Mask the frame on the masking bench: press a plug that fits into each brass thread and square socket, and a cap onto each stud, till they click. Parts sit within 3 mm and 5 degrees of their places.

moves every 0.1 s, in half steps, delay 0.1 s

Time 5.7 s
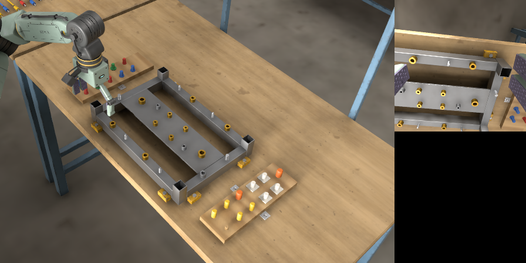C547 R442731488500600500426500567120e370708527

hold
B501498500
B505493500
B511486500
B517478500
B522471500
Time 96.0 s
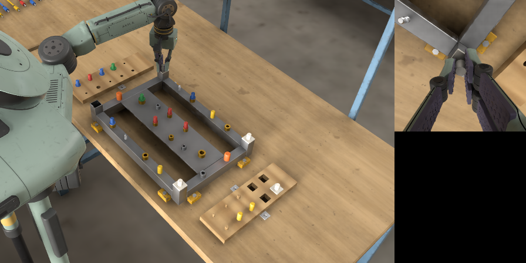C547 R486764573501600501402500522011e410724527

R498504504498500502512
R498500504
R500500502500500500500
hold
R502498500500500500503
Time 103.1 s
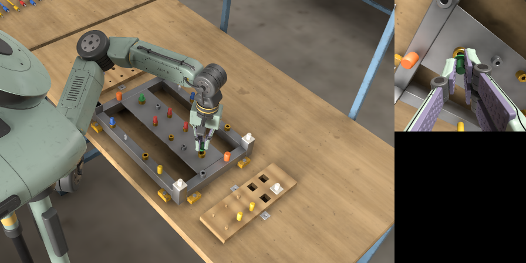C547 R520765483500600500403500522010e440715524

R500534498e498508504
R500532500
R500526500
R500526500
hold
hold
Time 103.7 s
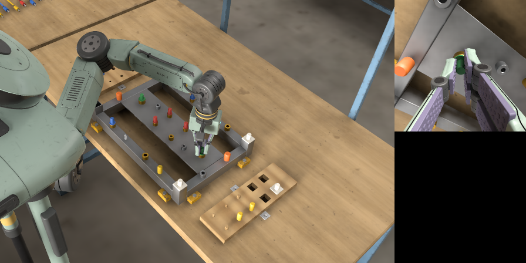C547 R520767482501600500402501522009e440715524

R500514500
R500502500500500502512
R500500500
hold
hold
R500494500500500500507
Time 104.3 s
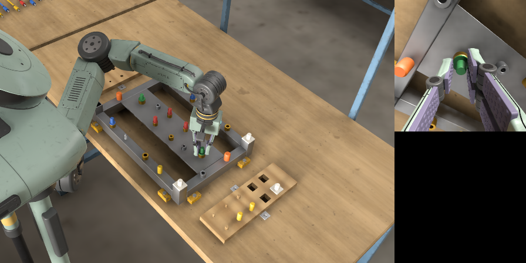C547 R520768482500600500402500522022e441715524

R500474500
R504454496
R520452474
R540468451
R559490429e586506475
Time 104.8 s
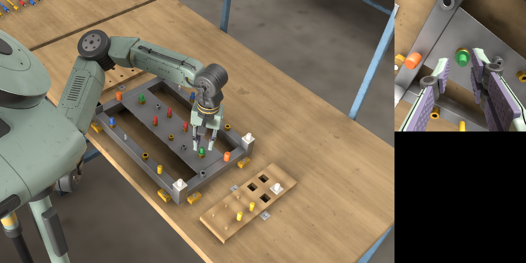C547 R522760481500600500402500522029e443712522

R566508421e596518472
R568516416e596514464
R568516418e587500455
R570516414e586500447
R570516416e580500444
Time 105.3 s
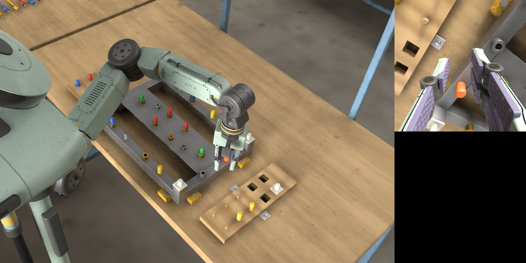C547 R538761461499600500402499522029e466713513

R566516421
R561516427
R548520442
R535522459
R518514479
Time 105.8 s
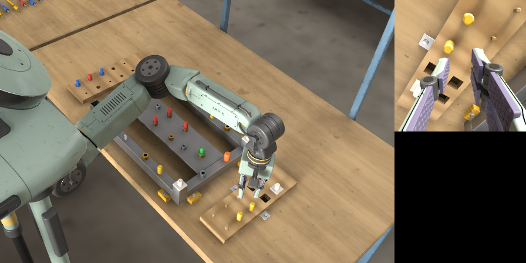C547 R554765441499600501403499522029e485715498

R508504493
hold
hold
hold
hold
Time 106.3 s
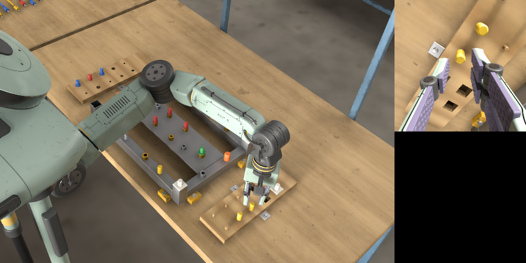C547 R556767439500600500402500522029e488716496

R500520500
R500540500e499512508
R500546502
R500534502500500500472
R500520500
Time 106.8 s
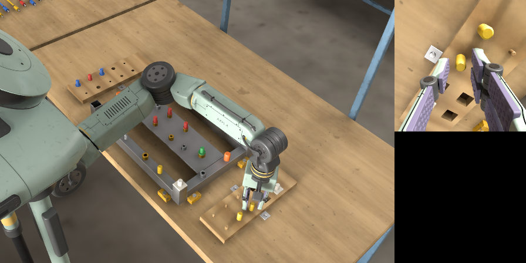C547 R556774439500600500402500522029e488718497

hold
hold
hold
hold
hold
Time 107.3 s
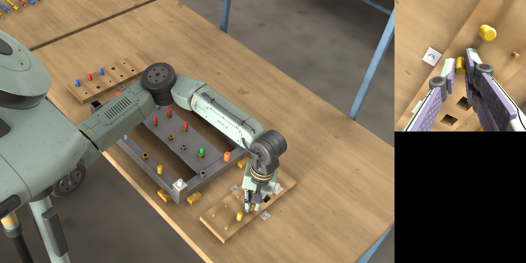C547 R556776439500600500402500522013e488720498

hold
R500478500
R496456502
R475446514
R450456530e454472532
